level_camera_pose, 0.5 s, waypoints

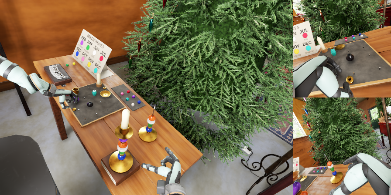R 104 478 282, -59 37 71, 77 0 64, 61, tips 13 -11 103, 13 89 104, 5 36 63. L -285 632 619, 41 88 -24, -51 0 -86, 18, tips 14 -18 90, 14 -61 92, 5 -37 62. Base. Camera 662, 10 64 76, 99 -15 0
R526619320441537571577500564061t500500500i500500500m500500500 L429658405541588476449500414018t500500500i500500500m500500500 B500500500

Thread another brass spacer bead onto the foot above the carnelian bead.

R526619320441537571577500564060i501500500 L432664403541588476449500414012t501495500i501505500
